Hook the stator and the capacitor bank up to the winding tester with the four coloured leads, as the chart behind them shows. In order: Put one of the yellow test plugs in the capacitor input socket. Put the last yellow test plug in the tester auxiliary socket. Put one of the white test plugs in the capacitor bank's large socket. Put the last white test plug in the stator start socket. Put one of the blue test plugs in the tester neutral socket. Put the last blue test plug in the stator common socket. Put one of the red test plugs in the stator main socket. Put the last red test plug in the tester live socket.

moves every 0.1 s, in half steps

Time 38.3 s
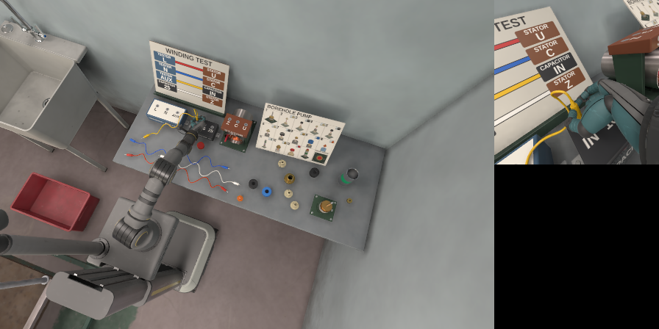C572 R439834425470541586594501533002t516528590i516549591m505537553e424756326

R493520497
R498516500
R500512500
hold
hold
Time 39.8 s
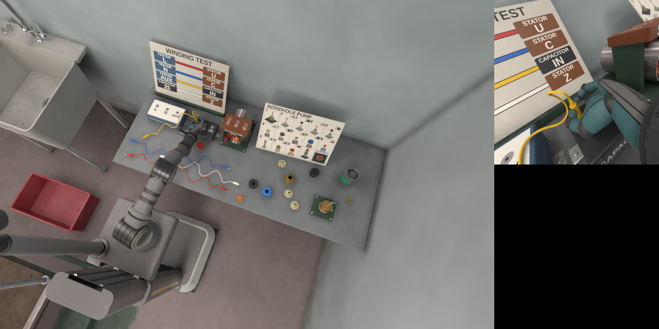C572 R438838424469542585594502533001t516529590i518548591m505537553e424758327

R502504500t501512494i499488492
R500512500t502514493i503486491
R498520498t502515492i503486490
R498522500i502485490
R496526497
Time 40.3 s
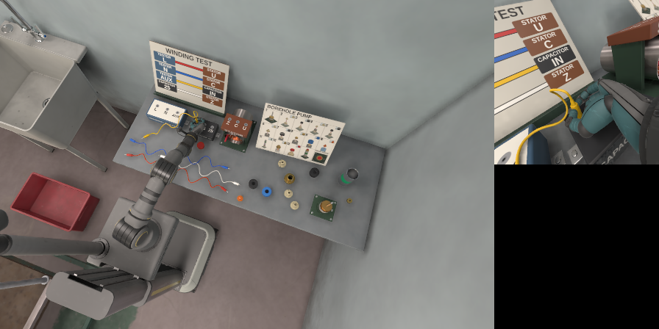C572 R438839424469542586594501533001t516529590i516548591m505537553e424760327

R496530497
R496528497
hold
hold
hold
R496520497
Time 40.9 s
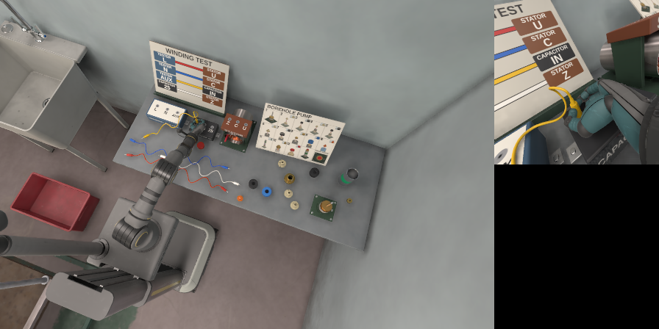C572 R438841424470541586594500533001t517529589i516548591m505537553e424762328

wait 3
R498508498
R500498498
R502496500498500502500
R502494500
hold
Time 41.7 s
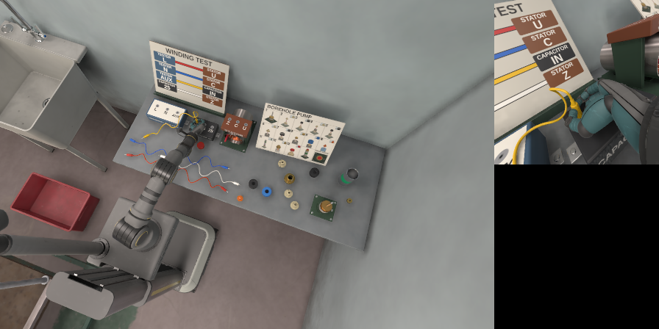C572 R438840424469542585594501533001t516529589i515548592m505537553e424761327

hold
Rt501511495i502489493
Rt500506497i501493496m500501499
Rt500507497i500492496
Rt501509496i500491495
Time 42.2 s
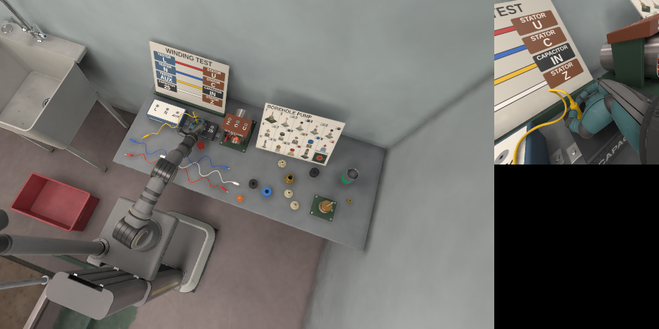C572 R438840424469542585594501533002t515528590i515548592m505538552e424760327

Rt501507497i501493496
hold
Rt501509496i501492495
Rt501507497i501493496
R500500500t501504499i501496498
R500502500t500500501i500499500
Rt500499500i500501500
Rt500498500i500502500
R503500494t500498500
R507498483t500497500i500503500
R512492468t499493501i499508499m500499504
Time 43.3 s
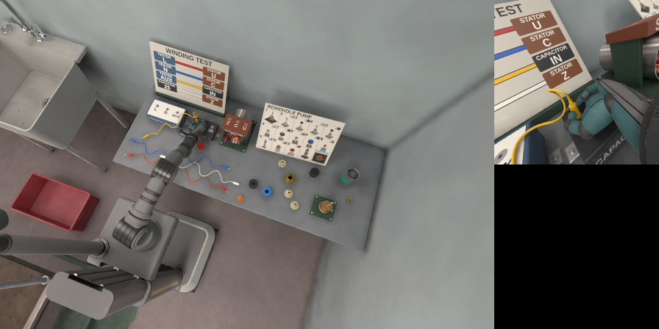C572 R438840423469542585594501533008t515525590i515552592m505538552e424760327

R517486454t499495501m500498506
R520484449t499497500m500499507
R517486454i500501500m500499506
R513490466m500500504
hold
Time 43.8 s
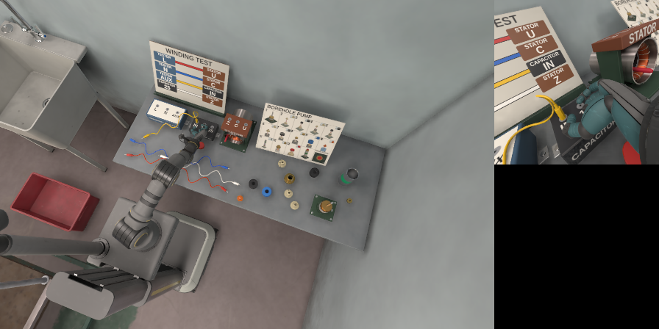C572 R441838414469542585594501533014t514521590i514558591m505536561e428754323

R503498493m500500501
Rm500500501
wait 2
R497488495501494496500
R492476490501490494500
R481460482502480488500
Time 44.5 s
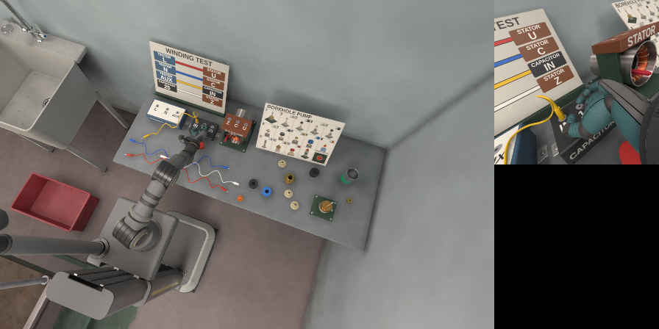C572 R441836413468542585594500535014t514521590i514558591m505536562e428753322

R470450478505472485500
R458452476506464481500
R449458478504458478500
R444468485504456478500
R441474491504454478500
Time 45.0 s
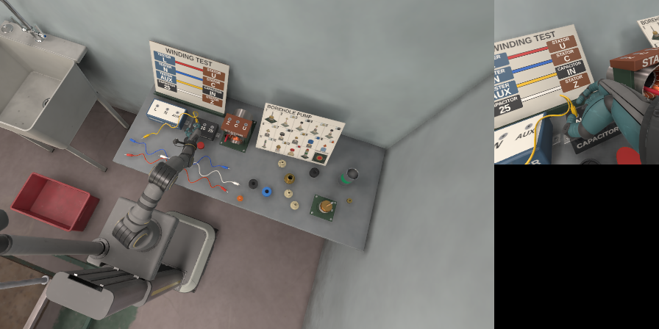C572 R432828409454545577581487556014t514521590i514558591m505536562e428745318

R442478497504454480500
R441480501502454480500
R442482503501456482500
R442482505501456482500
R444486507499454482500
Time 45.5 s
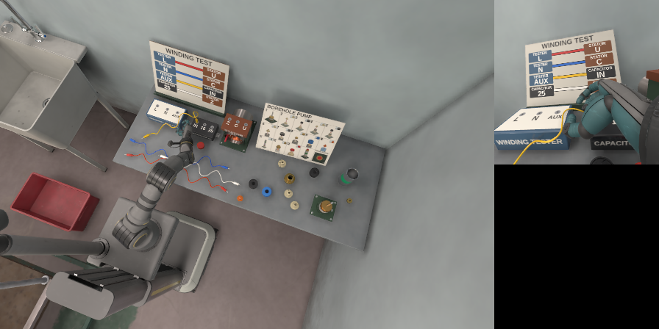C572 R419824408439552560557476578014t514521590i514558591m505536562e427743317

R444488507498454481500
R446494508495454483500
R446498506495454483500
R448502506495454485500
R448506506493454484500
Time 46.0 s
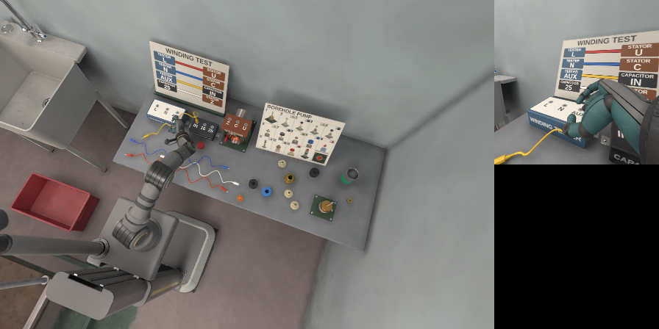C572 R408823409430561537525472593014t514521590i514558591m505536562e425743319

R448508506491456484500
R450510507489456482500
R450512507489456482500
R450512507487456481500
R448510506487456481500
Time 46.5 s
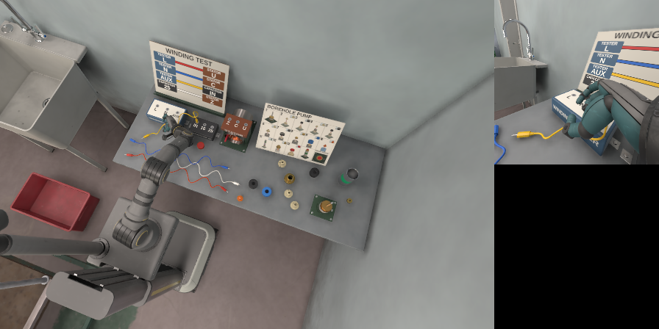C572 R397825410431572510491478597014t514521590i514558591m505536562e419747324

R448512506485458481500
R446514504485458481500
R442522503483458481500
R437538500483460481500
R433556497483464482500
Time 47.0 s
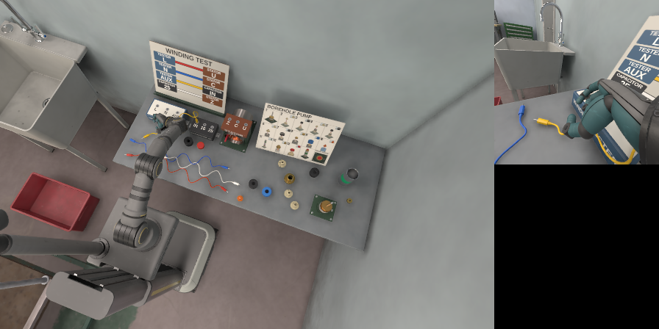C572 R386830410443580482460492591014t514521590i514558591m505536562e410754331

R442572495488474488500
R455578491493486493500
R469570492
R479558492
R489536496
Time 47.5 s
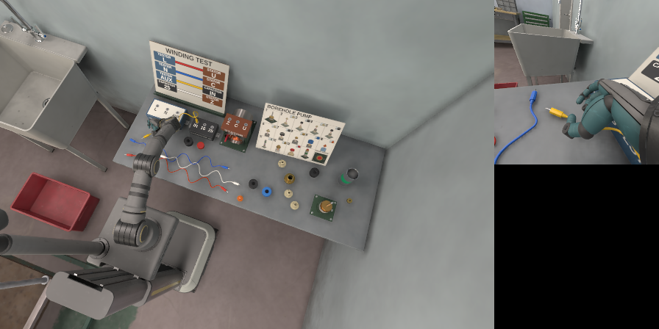C572 R376844409450582471450500586014t514521590i514558591m505536562e404766335

hold
hold
hold
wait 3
R489508496500498500500
R475518491500496500500
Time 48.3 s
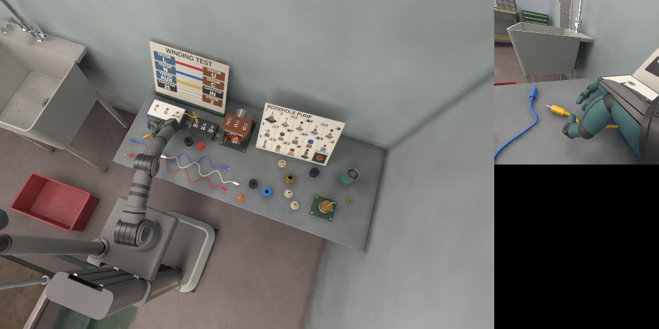C572 R375847408450582471450500587014t514521590i514558591m505536562e404767336

R462530487500494500500
R460538486
R470538488500496500500
R481534492
R493522497
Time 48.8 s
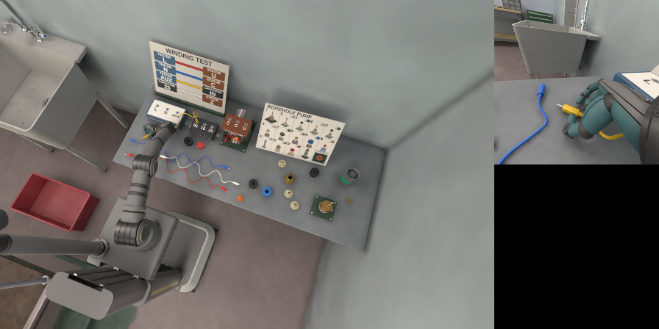C572 R368854406451582469447500585014t514521590i514558591m505536562e401771336

hold
R500502498
Rt500502500i500498500
Rt500505500i500495500
hold
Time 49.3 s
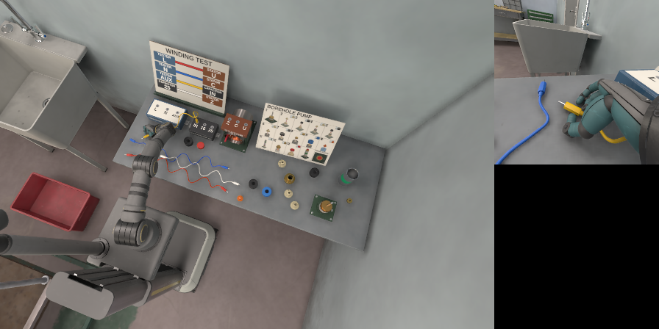C572 R368855406451582469447500585011t514522590i514556591m505536562e401772337

Ri500495500
Ri500495500
Rt500502500i501495500
Rt500502500i501495500
Rt500498500i501495500
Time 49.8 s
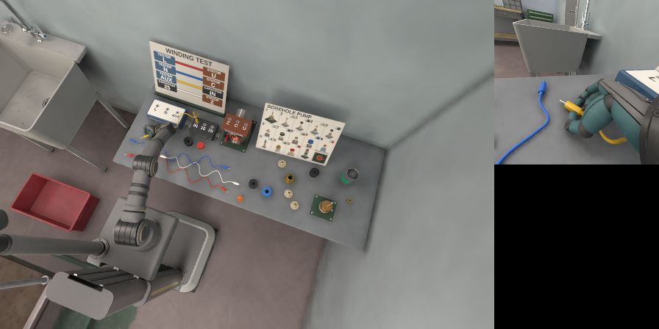C572 R368855406451582469447500585004t515526590i515549592m505536562e401772337

Rt500501499i500498499
Rt501506497i501495496m500500498
Rt501512495i501492494m500500497
Rt501510496
Rt500508497i501493497m500500497
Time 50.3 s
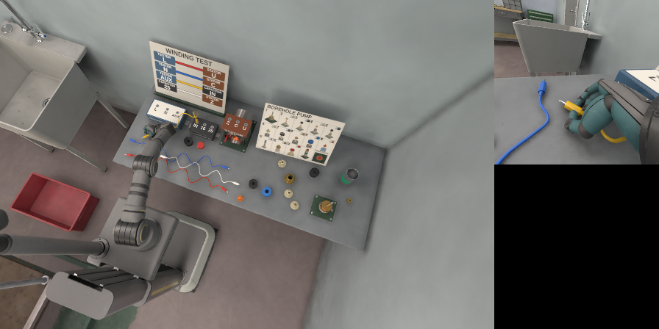C572 R368855406451582469447500585002t515527589i516547590m505537560e401772337

hold
Rt501506498i501495498m500500497
Rt501504499i501496498
Rm500500497
hold
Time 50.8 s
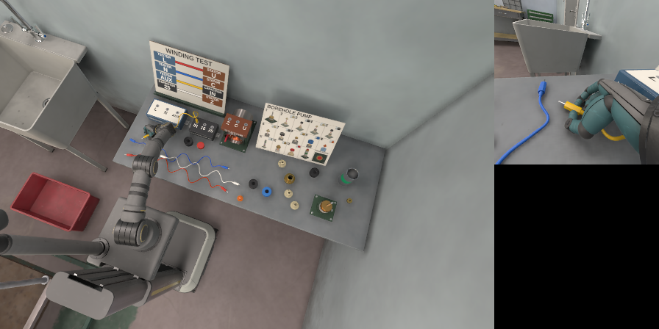C572 R368855406451582469447500585003t515527590i516548591m505537555e401772337

Rm500500498
R500490500
R500474500
R505452507507500497500m500501499
R511432516516500491500
R519424528525500485500
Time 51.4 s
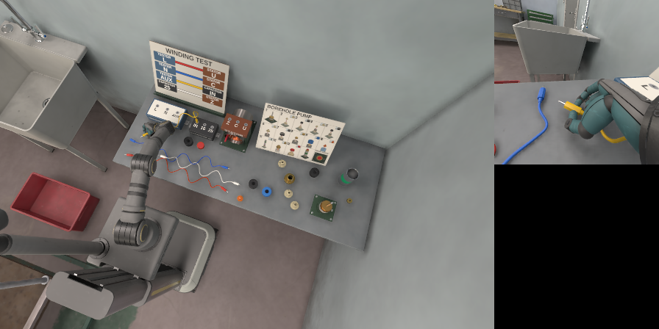C572 R368849407452583472447498585003t515527590i516548591m505537553e401766336

R524424535533498478500
R527430542537498475500
R528434544540500471500
R526436544541502469500e500442480
R525440541539502467500
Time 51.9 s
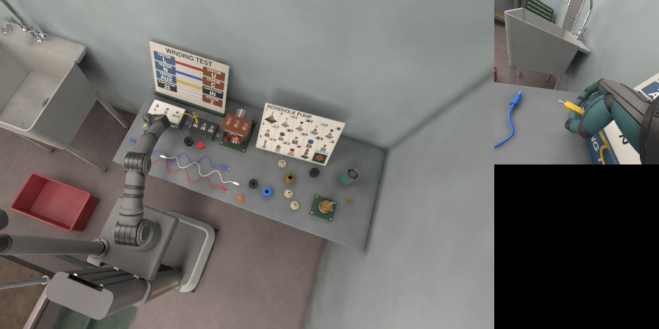C572 R374835416469595495445487583003t515527590i516548591m505538553e400753333

R525442539537504466500
R525444537535506466500
R528448534533508464500
R531452528532508461500
R538458524528508459500
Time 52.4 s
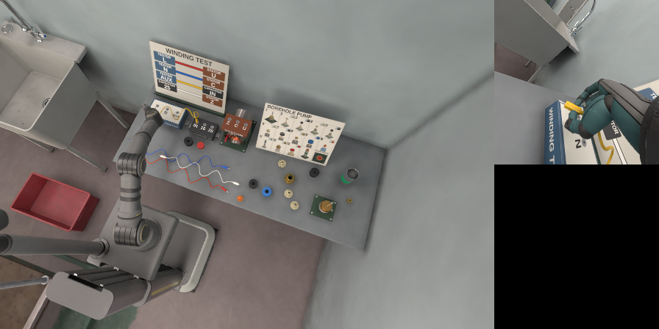C572 R380825424494598520444480581003t515527590i516548591m505538553e398743328

R543462519524510458500
R550466514520512457500
R553472508519514457500
R556474505519514457500
R556476505519516455500
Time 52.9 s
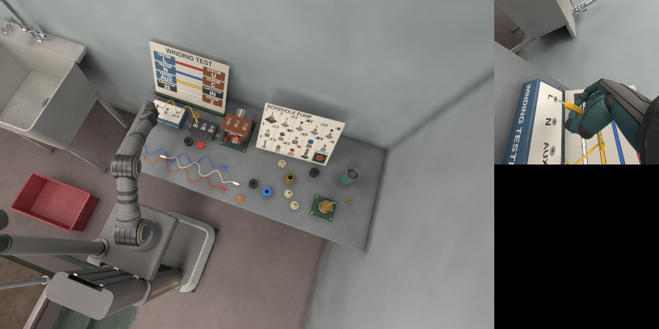C572 R391818428525591534445485582003t515527590i516548591m505538553e397737325

R560480507517514454500
R557484511515514454500
R556490517513510454500
R553498522513508452500
R554504529511506451500e477528522
